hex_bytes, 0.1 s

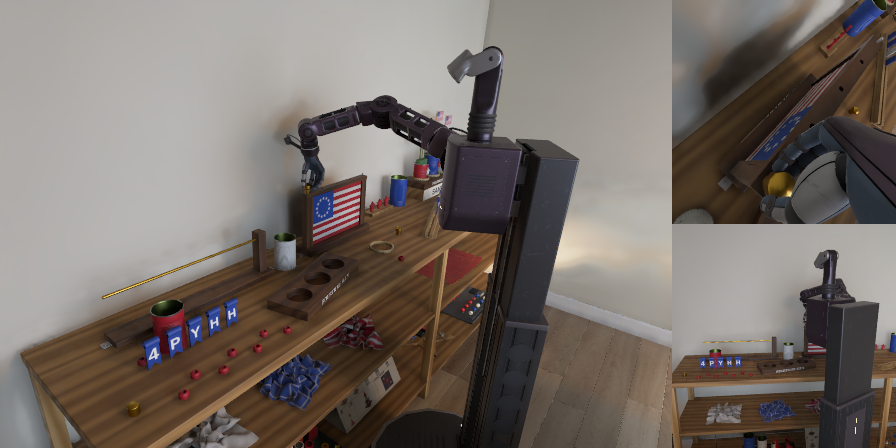R -92 436 1464, -25 90 -35, 52 43 74, 21, tips 12 23 104, 18 56 105, 3 57 105, -11 52 103, -23 54 92. Base. Camera 701, 1 37 93, 100 -3 0

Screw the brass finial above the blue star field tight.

7FA8067FF7FE8ECA01ED27FF8237F38007F07FF800800800800800800800800800800800800
